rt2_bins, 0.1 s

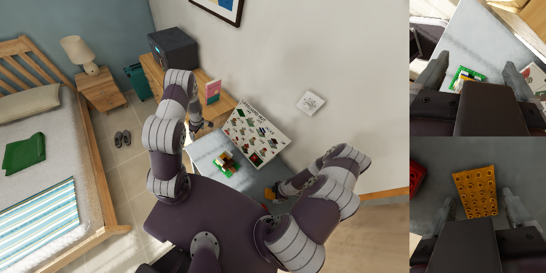R 325 -293 26, -2 0 -100, 98 20 -2, 80. L 422 284 204, 1 0 -100, 100 -9 1, 94. Base. Camera 6 30 936, 48 23 -85, 43 -90 0

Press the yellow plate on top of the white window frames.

0 129 128 126 128 128 128 38 128 128 128 128 128 128 0 128 128 128
